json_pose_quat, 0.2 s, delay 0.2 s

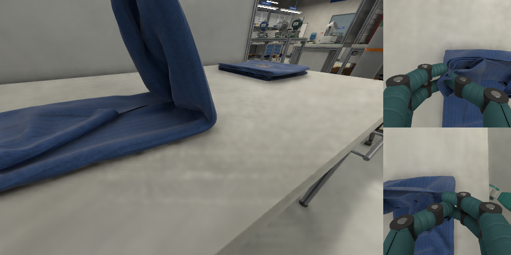R 374 20 1031, 17 -27 -95, -87 -50 -1, 0, tips 0 0 140, 12 1 143, -12 6 145. L 557 123 1028, 15 -27 -95, -87 -50 0, 0, tips 0 4 141, 12 -8 144, -12 -9 144. Base. Head 0 32. Camera 185 0 931, 85 0 -53, 0 -100 0
{"right": {"position": [0.374, 0.020, 1.031], "rotation": [0.078, 0.854, -0.493, 0.143], "gripper": 0.000, "thumb": [0.000, 0.000, 0.140], "index": [0.012, 0.001, 0.143], "middle": [-0.012, 0.006, 0.145]}, "left": {"position": [0.557, 0.123, 1.028], "rotation": [0.078, 0.854, -0.496, 0.135], "gripper": 0.000, "thumb": [0.000, 0.004, 0.141], "index": [0.012, -0.008, 0.144], "middle": [-0.012, -0.009, 0.144]}, "base": [0.000, 0.000, 0.000], "head": [-0.001, 0.560]}

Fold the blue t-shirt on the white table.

{"right": {"position": [0.374, 0.020, 1.032], "thumb": [0.000, 0.018, 0.128], "index": [0.012, -0.015, 0.134], "middle": [-0.012, -0.014, 0.134]}, "left": {"position": [0.556, 0.122, 1.028], "thumb": [0.000, -0.015, 0.129], "index": [0.012, 0.011, 0.134], "middle": [-0.012, 0.009, 0.135]}, "base": [-0.036, 0.067, 0.000]}
